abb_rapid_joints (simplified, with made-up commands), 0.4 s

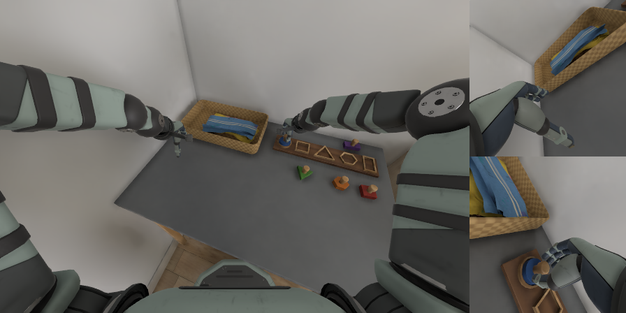R joints 128 19 21 89 21 0 -19, 633 -216 56, 3 1 -100, 100 0 3, 31, tips 12 17 105, 18 61 106, 3 61 106, -11 61 103. L joints 154 12 15 117 18 -1 -4, 523 184 130, 0 0 -100, -100 1 0, 81, tips 13 11 103, 18 -85 105, 3 -90 105, -11 -90 103. Torso joints 609. Base. Head 0 52. Camera 130 0 555, 62 0 -79, 0 -100 0
T_ROB_R: MoveAbsJ [127.9,18.5,21.5,88.9,20.8,-0.1,-18.7], v10, fine, tool0;
T_ROB_R: g_MoveTo 31.4;
T_ROB_R: Set_thumb [12.1,17.2,104.7];
T_ROB_R: Set_index [18.2,61.3,105.7];
T_ROB_R: Set_middle [2.9,61.0,105.7];
T_ROB_R: Set_ring [-10.6,61.1,102.6];
T_ROB_L: MoveAbsJ [154.1,11.7,14.6,116.9,17.9,-1.1,-4.5], v10, fine, tool0;
T_ROB_L: g_MoveTo 80.6;
T_ROB_L: Set_thumb [12.7,10.8,103.1];
T_ROB_L: Set_index [17.6,-85.4,105.4];
T_ROB_L: Set_middle [3.1,-89.7,105.0];
T_ROB_L: Set_ring [-10.6,-90.1,102.6];
Set_torso [608.7];
Set_base [0.0,0.0,0.0];
Set_head [0.0,51.6];

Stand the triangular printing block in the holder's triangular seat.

T_ROB_R: MoveAbsJ [134.3,21.5,21.0,94.3,20.8,-1.7,-21.8], v100, fine, tool0;
T_ROB_R: g_MoveTo 37.8;
T_ROB_R: Set_thumb [13.1,14.2,104.7];
T_ROB_R: Set_index [17.2,64.3,105.7];
T_ROB_R: Set_middle [2.9,65.0,105.7];
T_ROB_R: Set_ring [-10.6,65.0,102.6];
T_ROB_L: MoveAbsJ [154.1,11.6,14.6,117.0,17.9,-1.0,-4.4], v10, fine, tool0;
T_ROB_L: g_MoveTo 80.2;
T_ROB_L: Set_thumb [12.7,10.4,102.9];
T_ROB_L: Set_index [17.8,-89.1,103.7];
T_ROB_L: Set_middle [3.2,-89.1,104.7];
T_ROB_L: Set_ring [-10.5,-90.1,102.6];
